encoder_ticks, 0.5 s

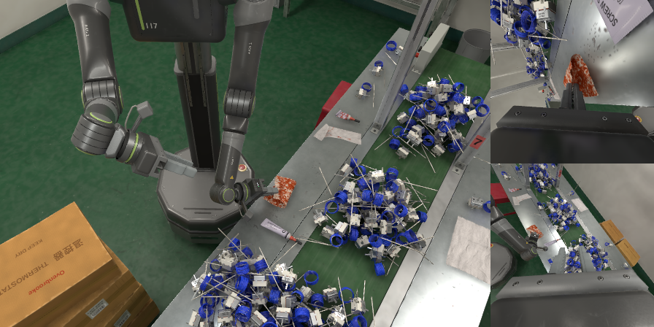R joints 61 -4 65 57 -99 94, 627 88 477, -6 79 -60, 83 38 41, 25. L joints 25 -6 31 -52 -99 34, 401 309 34, -35 81 -46, -3 -50 -86, 1. Torso joints 870. Camera 1117 220 1158, -60 -1 -80, -2 100 0
2742,2000,2791,2697,919,3117,25,2337,1978,2402,1451,921,2433,1,870

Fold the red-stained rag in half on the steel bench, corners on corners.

2742,2000,2791,2698,919,3117,25,2395,1976,2270,1465,947,2481,0,870
